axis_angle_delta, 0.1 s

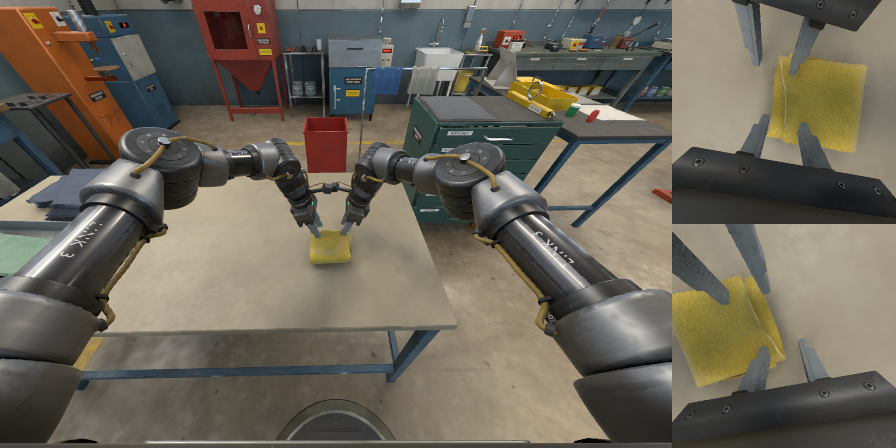R 671 -29 849, 2 32 -95, 100 -5 0, 40. L 647 59 864, -1 -33 -94, -100 5 0, 40. Base. Head 0 45. Camera 132 0 1403, 71 0 -71, 0 -100 0

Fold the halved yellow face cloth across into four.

right position: -0.1 0.0 0.7; rotation: -0.63 -0.51 -0.58 0.1; gripper: 7.5
left position: -0.1 0.0 0.4; gripper: 7.5
base: 0.0 0.0 0.0
